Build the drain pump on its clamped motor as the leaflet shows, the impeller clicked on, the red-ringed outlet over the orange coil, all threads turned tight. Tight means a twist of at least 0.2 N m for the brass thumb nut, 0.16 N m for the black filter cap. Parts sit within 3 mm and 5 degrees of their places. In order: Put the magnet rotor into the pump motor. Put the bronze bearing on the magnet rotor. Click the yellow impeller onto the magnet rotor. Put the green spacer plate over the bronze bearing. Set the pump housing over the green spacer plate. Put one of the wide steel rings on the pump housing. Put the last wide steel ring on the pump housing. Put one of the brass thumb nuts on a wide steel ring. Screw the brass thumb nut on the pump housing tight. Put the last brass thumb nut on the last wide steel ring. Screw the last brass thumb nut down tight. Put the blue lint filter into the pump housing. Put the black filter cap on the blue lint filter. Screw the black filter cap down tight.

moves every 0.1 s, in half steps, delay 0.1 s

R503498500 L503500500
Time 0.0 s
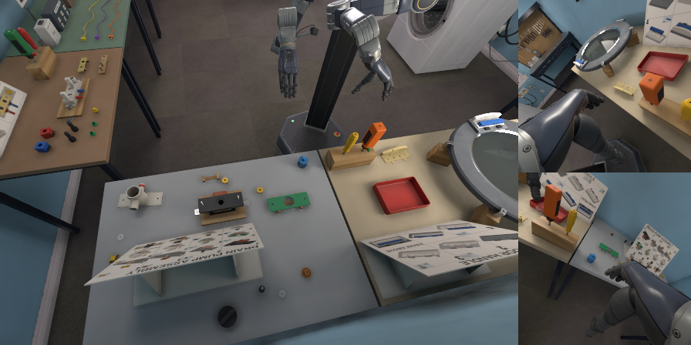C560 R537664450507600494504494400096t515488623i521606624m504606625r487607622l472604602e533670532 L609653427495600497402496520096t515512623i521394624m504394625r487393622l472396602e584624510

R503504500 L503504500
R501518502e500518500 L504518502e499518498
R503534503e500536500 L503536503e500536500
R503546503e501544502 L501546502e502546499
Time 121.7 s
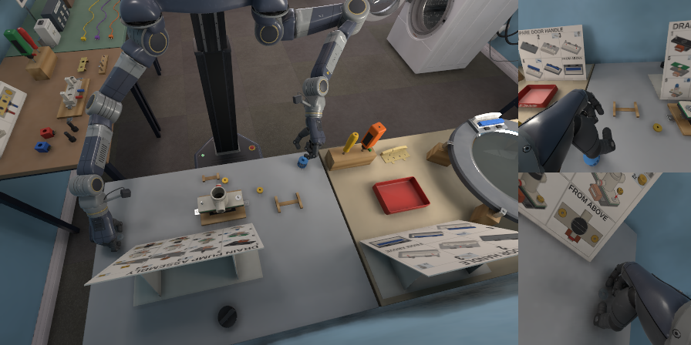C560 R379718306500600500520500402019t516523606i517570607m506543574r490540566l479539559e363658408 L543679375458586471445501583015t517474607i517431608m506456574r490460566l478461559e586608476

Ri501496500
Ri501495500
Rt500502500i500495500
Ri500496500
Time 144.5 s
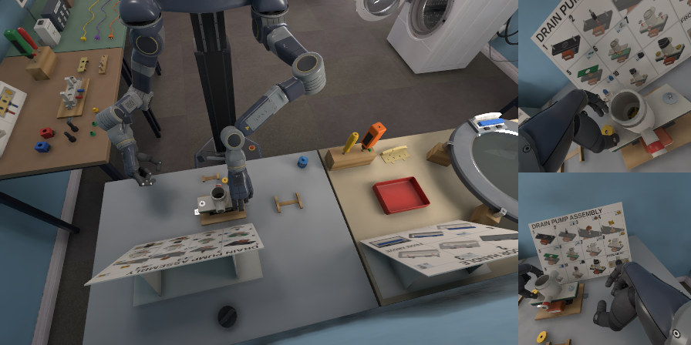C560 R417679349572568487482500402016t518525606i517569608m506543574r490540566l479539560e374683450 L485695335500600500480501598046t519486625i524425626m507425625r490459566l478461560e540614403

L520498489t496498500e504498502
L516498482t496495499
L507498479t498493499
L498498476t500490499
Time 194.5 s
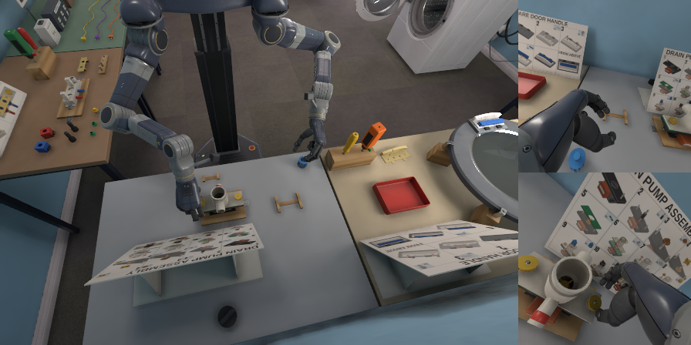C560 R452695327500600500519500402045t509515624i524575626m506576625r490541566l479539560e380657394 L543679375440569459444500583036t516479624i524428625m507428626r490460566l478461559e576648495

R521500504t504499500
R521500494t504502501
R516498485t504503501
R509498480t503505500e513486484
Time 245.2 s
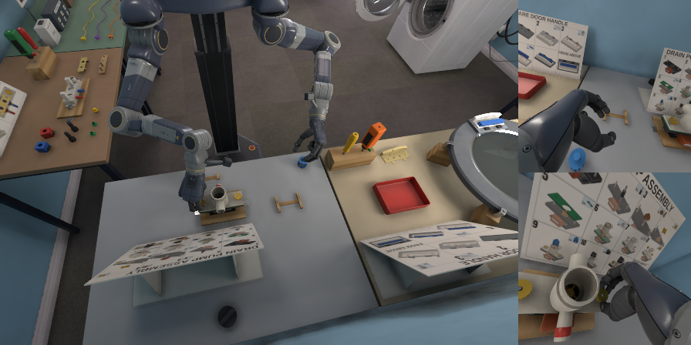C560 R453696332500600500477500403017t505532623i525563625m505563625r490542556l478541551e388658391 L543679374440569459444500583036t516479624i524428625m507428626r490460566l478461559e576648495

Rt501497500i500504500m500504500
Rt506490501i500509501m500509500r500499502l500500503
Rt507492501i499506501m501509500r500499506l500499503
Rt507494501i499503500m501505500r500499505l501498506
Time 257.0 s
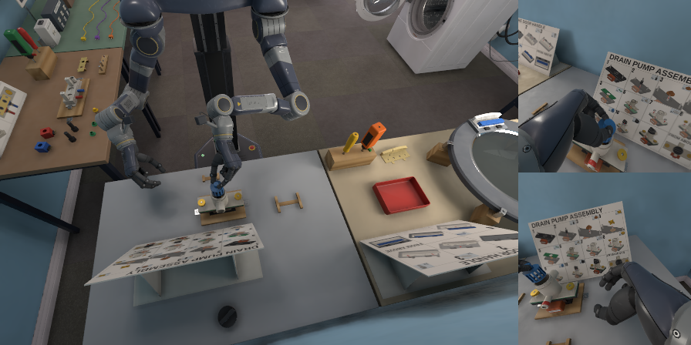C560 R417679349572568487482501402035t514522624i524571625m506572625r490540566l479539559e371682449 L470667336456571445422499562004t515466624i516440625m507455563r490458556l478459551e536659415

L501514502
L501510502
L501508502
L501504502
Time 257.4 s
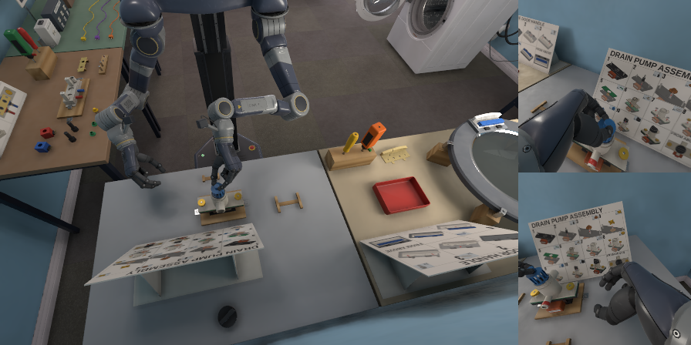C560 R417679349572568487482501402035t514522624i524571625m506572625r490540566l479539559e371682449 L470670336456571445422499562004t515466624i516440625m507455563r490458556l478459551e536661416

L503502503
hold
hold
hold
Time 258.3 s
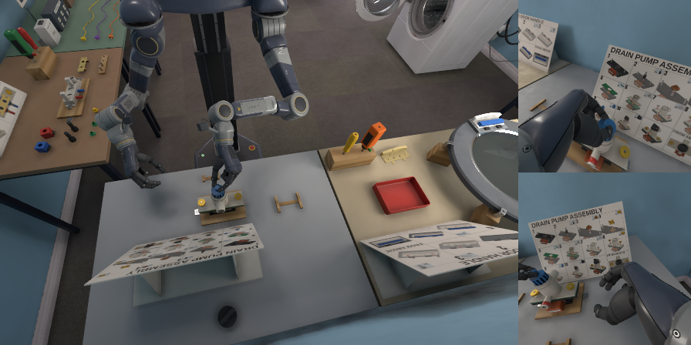C560 R417679349572568487482501402035t514522624i524571625m506572625r490540566l479539559e371682449 L470673336456571445422499562004t515466624i516440625m507455563r490458556l478459551e536662417

L501530504e502512512
L501518502
L501512502t501493498i501508497
Lt500498499i500503499
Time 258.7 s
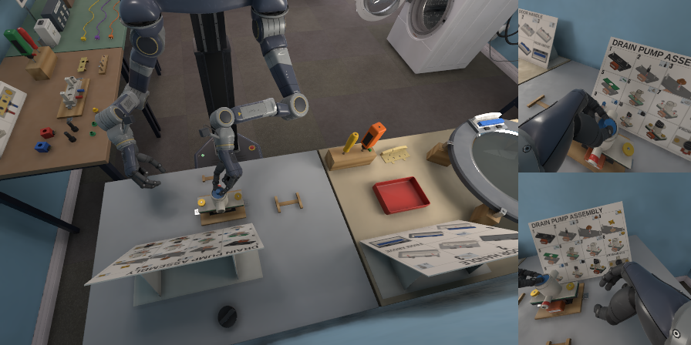C560 R417679349572568487482501402035t514522624i524571625m506572625r490540566l479539559e371682449 L470679336456571445422499562004t515466624i516441625m507455563r490458556l478459551e537664419

Lt500501500i500499500
Lt500502500i500498500
Lt500502500i500497500
hold
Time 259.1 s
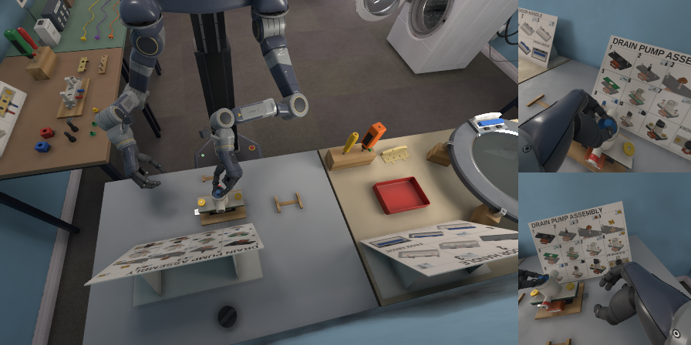C560 R417679349572568487482501402035t514522624i524571625m506572625r490540566l479539559e371682449 L470680336456571445422499562007t515469624i516439625m507455563r490458556l478459551e537664420

Lm500500501r500500501l500500501
Li499499500m500502504r500500503l500500503
Lm500501507r500501504l500501503
Lm500500505r500502507l501502505
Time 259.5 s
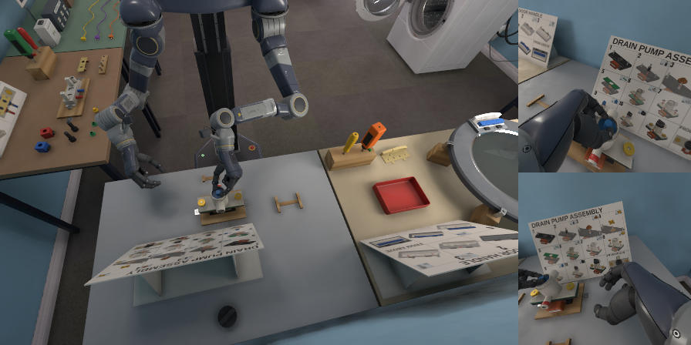C560 R417679349572568487482501402035t514522624i524571625m506572625r490540566l479539559e371682449 L470680336456571445422499562008t515470624i515437625m507456565r490458558l478459553e537664420

Li500499500m500500503l501502504
Lm500500502r500501504
L504494505l500500502
L506488508t500506500i500494500m499500502r500500501
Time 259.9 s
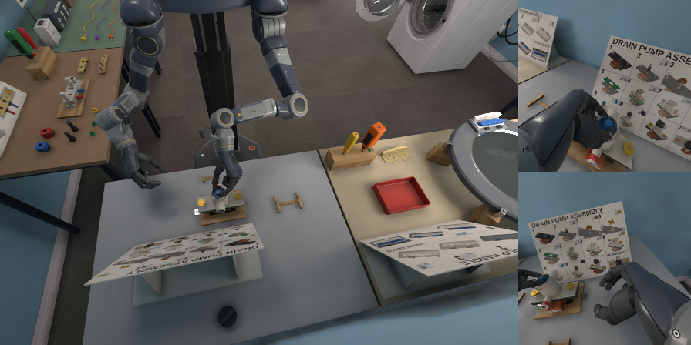C560 R417679349572568487482501402035t514522624i524571625m506572625r490540566l479539559e371682449 L470680336456571445422499562008t515470624i515436625m507457570r490460564l478461558e537664420

L514476517498504501500t500514500i500487500m499500502r500500501
L522466531497508503500t500521500i500480500m500500502r500500501l501500501
L537462550497516503500t500523500i499478500m500500502r500500501e553508540
L553462565495522504500i500485500m500500502e571510563
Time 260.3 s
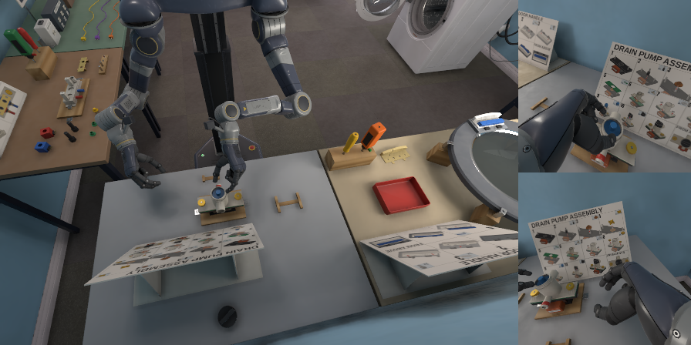C560 R417679349572568487482501402035t514522624i524571625m506572625r490540566l479539559e371682449 L473675341453570446424499565033t515486624i515420625m506457572r490460565l478461559e540665422

L563466578495528507500t500508500e582516593
L569468586495532507500e583514616
L569472589495532507500e577504631
L566478588495532507500e573488642
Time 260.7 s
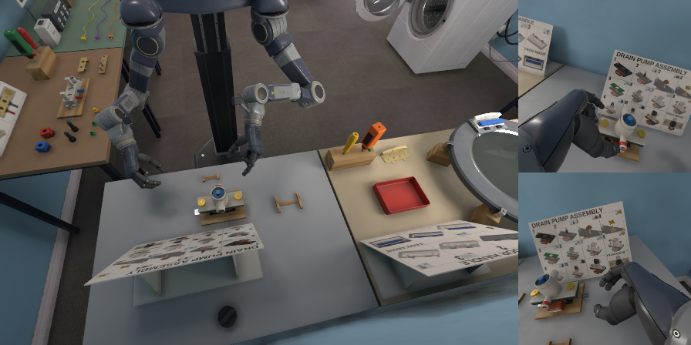C560 R418679349572568487482501402035t514522624i524571625m506572625r490540566l479539559e371682449 L489666360438565456442500581050t515498624i515409625m506457574r490460566l479461559e561668448

L567484587496534508500e571464649
L567488587496534508500e567436651
L562490581498532507500
L555494571498528507500
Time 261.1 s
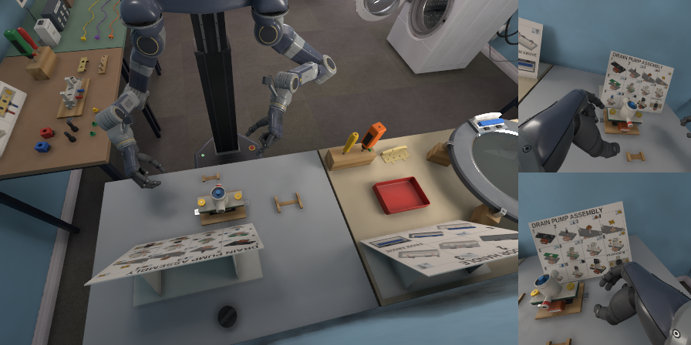C560 R418679349572568487482500402035t514522624i524571625m506572625r490540566l479539559e370682449 L502663379426560471463500593050t515498624i515409625m506457574r490460566l479461559e575656480

L544496552498520507500
L531496532498512504500
L515498516
L505500506
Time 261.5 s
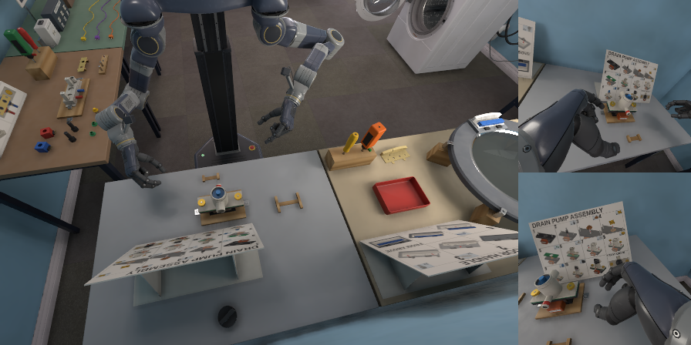C560 R418679349572568487482500402035t514522624i524571625m506572625r490540566l479539559e370682449 L509663387421558478473500596050t515498624i515409625m506457574r490460566l479461559e578644493

hold
hold
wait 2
L497500503
hold
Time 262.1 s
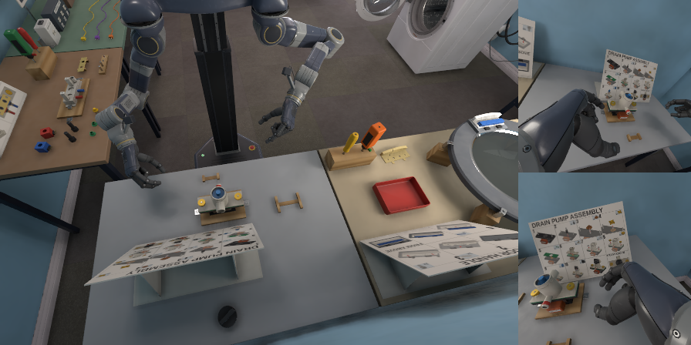C560 R418679349572568487482500402035t514522624i524571625m506572625r490540566l479539559e370682449 L509663387421558478473500596050t515498624i515409625m506457574r490460566l479461559e578644494

L497500503
hold
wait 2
B504501498
B512502493
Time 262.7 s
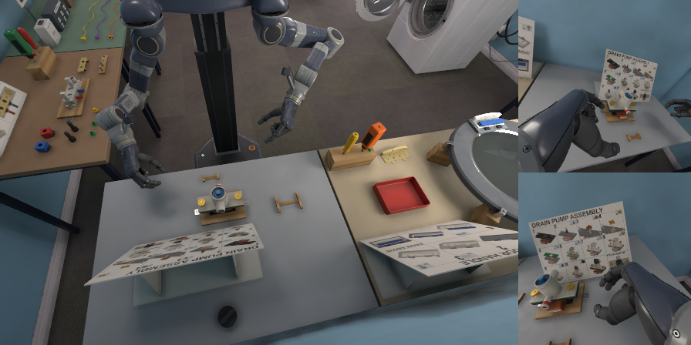C560 R418679349572568487482500402035t514522624i524571625m506572625r490540566l479539559e371682449 L509663388421557478473500596050t515498624i515409625m506457574r490460566l479461559e578644493

B523503487
B534505481
B543506476
B550507472
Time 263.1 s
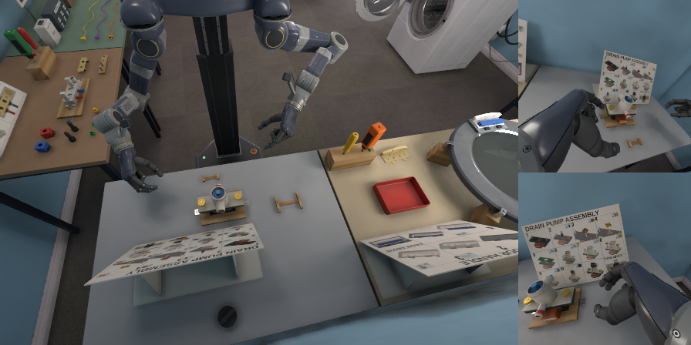C560 R416679342571568484478500402035t514522624i524571625m506572625r490540566l479539559e372682443 L508663378421558480476500597050t515498624i515409625m506457574r490460566l479461559e581644480

B555508470
B557508468
B558508467
B556508468
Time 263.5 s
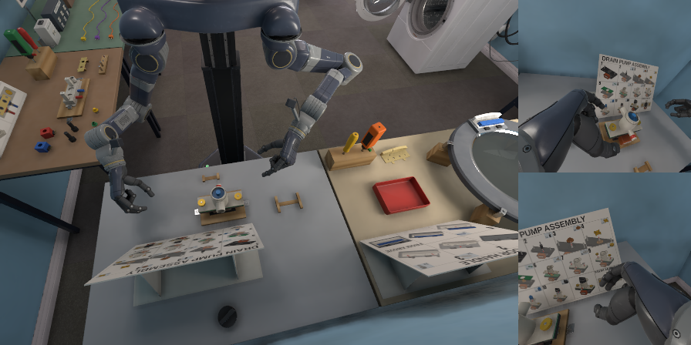C560 R411679323570568478470500405035t514522624i524571625m506572625r490540566l479539559e377682429 L506663350419557488485500599050t515498624i515409625m506457574r490460566l479461559e588644447

B552507471
B547506474
B539505478
B529504483
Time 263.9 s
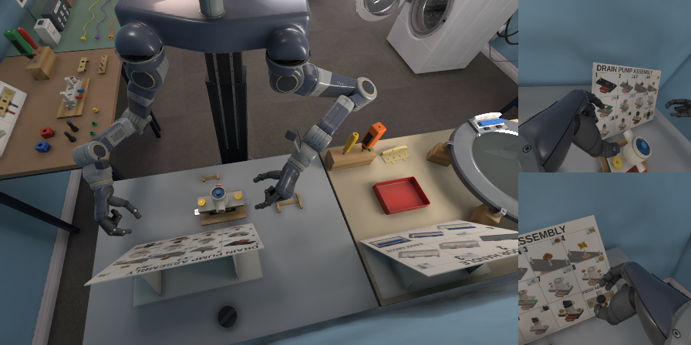C560 R405679305567569472461501408035t514522624i524571625m506572625r490540566l479539559e380682414 L502663324418557496494500600050t515498624i515409625m506457574r490460566l479461559e592644413

B519503489
B509502495
hold
L501498504500500500500
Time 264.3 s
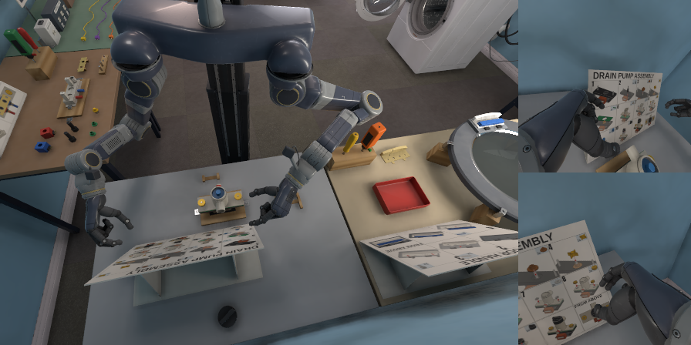C560 R401679299566568470458501409035t514522624i524571625m506572625r490540566l479539559e381682408 L499663314418558499498500600050t515498624i515409625m506457574r490460566l479461559e593644400

hold
hold
hold
hold
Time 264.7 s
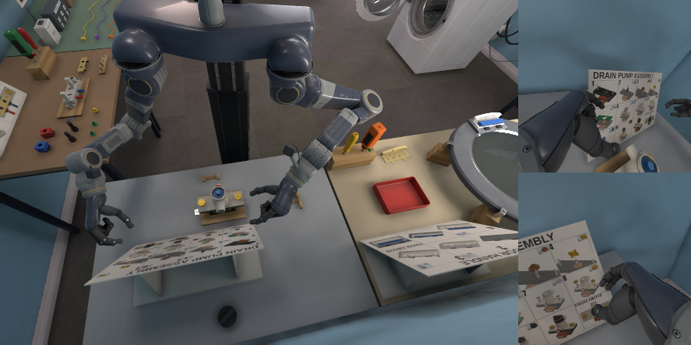C560 R401679299566568470458500409035t514522624i524571625m506572625r490540566l479539559e381682408 L499663314418558499498500600050t515498624i515409625m506457574r490460566l479461559e593644399

hold
hold
hold
L499488498
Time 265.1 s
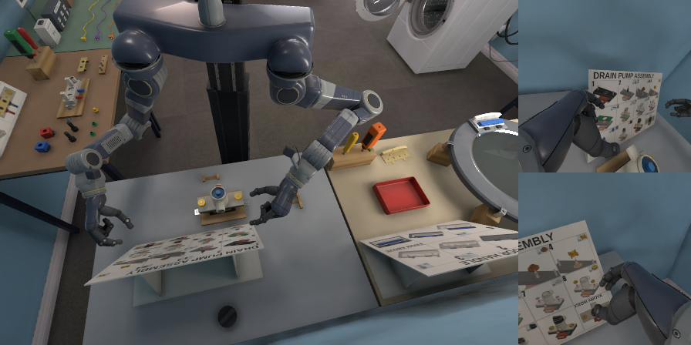C560 R401679299566568470458500409035t514522624i524571625m506572625r490540566l479539559e381682408 L499663314418558499498500600050t515498624i515409625m506457574r490460566l479461559e593644399

L499472493
L497448484
L497428474
L495424458e511452434
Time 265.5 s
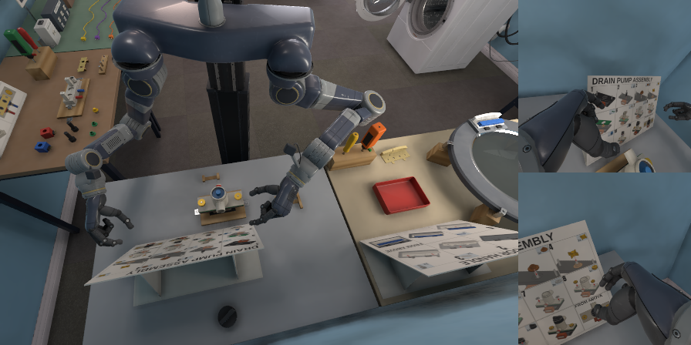C560 R401679299566568470458500409035t514522624i524571625m506572625r490540566l479539559e381682408 L499657312418558499498500600050t515498624i515409625m506457574r490460566l479461559e594641395

L494430441e503452421
L490450421e494466413
L489472404e482482407
L488488392e473490406
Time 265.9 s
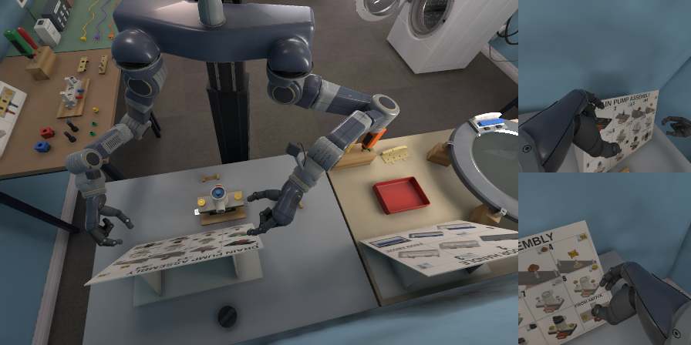C560 R401679299566568470458500409035t514522624i524571625m506572625r490540566l479539559e381682408 L498643299418558499498499600050t515498624i515409625m506457574r490460566l479461559e595632379

L487496388e466494409
L488500386e458498413
L489502388e452504418
L490512395e450510428
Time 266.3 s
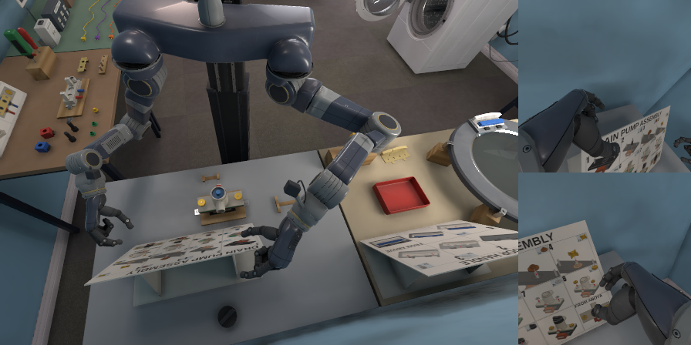C560 R401679299566568470458500409035t514522624i524571625m506572625r490540566l479539559e381682408 L494641271418557500499499600050t515498624i515409625m506457574r490460566l479461559e584630354

L490524405e450512438
L494550428e456528458
L497574451e464544478
L499598470e471556493
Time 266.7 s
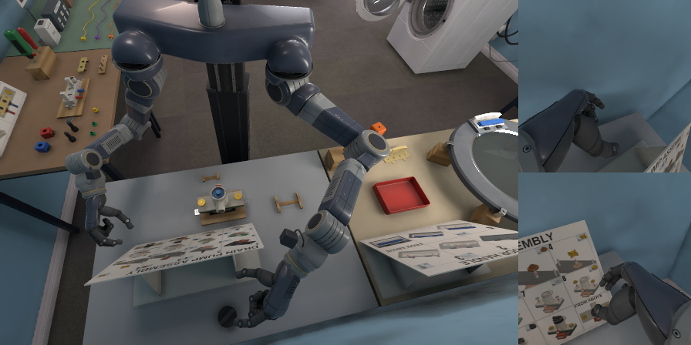C560 R401679299566568470458501409035t514522624i524571625m506572625r490540566l479539559e381682408 L492647253418557500499499600050t515498624i515409625m506457574r490460566l479461559e576633345

L500612484e473564501
L500616490e469568507
L500616490e465564508
L498616488e455564505
